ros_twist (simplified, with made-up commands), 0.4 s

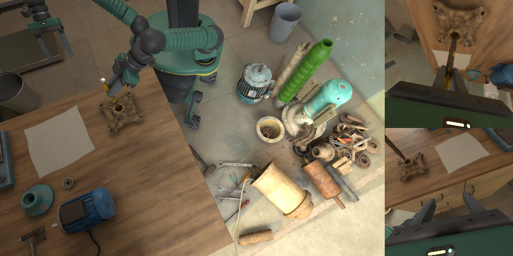R 485 -338 931, 52 38 -77, 58 -81 0, 72. L 593 -21 990, 46 -57 -68, 78 63 -1, 18. Base. Camera 897 405 1687, -35 -12 -93, -33 94 0

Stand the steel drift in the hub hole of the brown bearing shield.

right_twist: {linear: {x: 0.000, y: 0.000, z: 0.000}, angular: {x: 0.00, y: 0.00, z: 0.00}}
right_gripper: {position: 0.072}
left_twist: {linear: {x: -0.001, y: 0.000, z: -0.023}, angular: {x: 0.00, y: 0.00, z: 0.00}}
left_gripper: {position: 0.000}
cmd_vel: {linear: {x: 0.000, y: 0.000}, angular: {z: 0.000}}
